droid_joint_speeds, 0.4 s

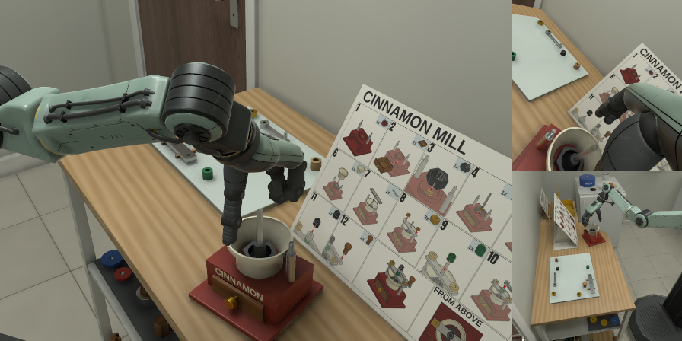R joints 66 58 52 36 -96 -67, 480 -605 168, 1 -2 -100, 99 16 1, 115, tips 20 -11 148, 31 124 150, 8 124 150, -14 49 79. Torso joints 588. Base. Camera 47 -1087 668, 55 63 -55, 75 -66 0

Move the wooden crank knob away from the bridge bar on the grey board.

[0.00, 0.08, 0.09, 0.01, -0.14, 0.10, 0.00, 0.000, 0.000, 0.000, 0.000, 0.000, 0.000, 0.000, 0.000, 0.000, 0.000, 0.000, 0.000, 0.000, 0.000, 0.000, 0.000]
